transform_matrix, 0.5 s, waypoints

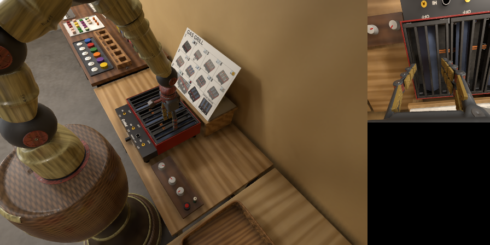R 489 -58 164, 1 0 -100, 29 96 0, 68. Base. Camera 79 -542 946, 45 43 -78, 69 -72 0
matrix: -0.957 0.291 0.012 0.489 0.291 0.957 0.000 -0.058 -0.011 0.004 -1.000 0.164; gripper: 0.068
base: 0.000 0.000 0.000

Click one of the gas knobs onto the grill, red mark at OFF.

matrix: -0.579 0.815 0.011 0.432 0.815 0.579 -0.006 -0.134 -0.011 0.005 -1.000 0.163; gripper: 0.050
